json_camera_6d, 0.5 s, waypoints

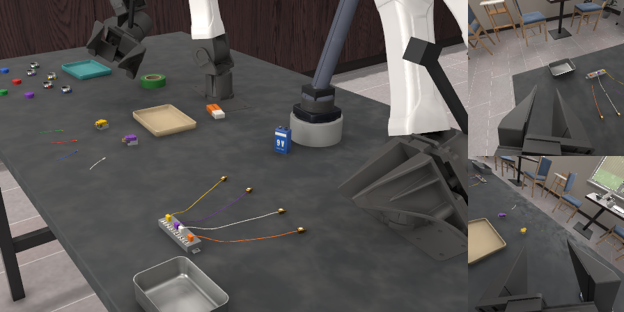R -280 -223 1146, -37 68 -63, -85 -52 -6, 75. L 121 34 518, -82 57 -2, -18 -22 96, 33. Camera 417, -1 -90 -44
{"right": {"position": [-0.280, -0.223, 1.146], "rotation": [0.371, -0.518, -0.771, -0.853, -0.519, -0.062], "gripper": 0.075}, "left": {"position": [0.121, 0.034, 0.518], "rotation": [-0.542, -0.793, -0.278, -0.177, -0.216, 0.960], "gripper": 0.033}}

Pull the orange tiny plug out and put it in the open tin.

{"right": {"position": [-0.280, -0.223, 1.146], "rotation": [0.371, -0.518, -0.771, -0.853, -0.519, -0.062], "gripper": 0.075}, "left": {"position": [0.087, 0.033, 0.559], "rotation": [-0.565, -0.789, 0.243, 0.247, 0.119, 0.962], "gripper": 0.020}}
